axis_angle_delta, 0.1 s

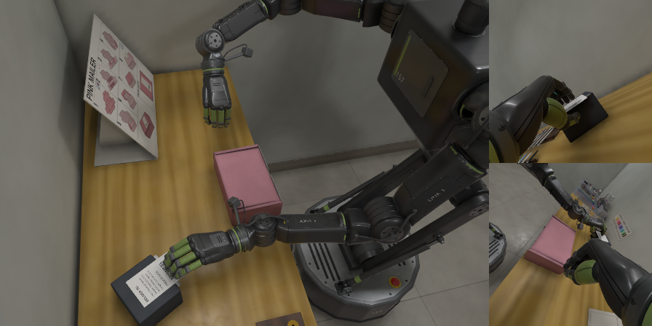R 536 -163 904, 0 11 -99, 4 99 11, 0, tips 15 41 124, 21 51 126, 4 49 125, -12 51 122, -28 53 109. L 725 212 839, 80 17 -58, -57 -12 -82, 30, tips 15 -25 124, 21 -70 125, 4 -70 125, -12 -70 122, -27 -72 109. Base. Camera 688 620 1680, -17 -62 -77, -97 23 4

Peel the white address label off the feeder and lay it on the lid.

right position: 0.0 0.0 0.0; thumb: 0.0 0.3 -0.1; index: -0.1 -0.4 -0.1; middle: 0.0 -0.1 0.0; ring: 0.0 0.0 0.0; little: 0.0 0.1 0.0
left position: 0.6 0.3 0.0; gripper: 3.0; thumb: 0.0 0.0 0.0; index: 0.0 0.1 0.0; ring: 0.0 0.0 0.0; little: 0.0 0.0 0.0
base: 0.0 0.0 0.0
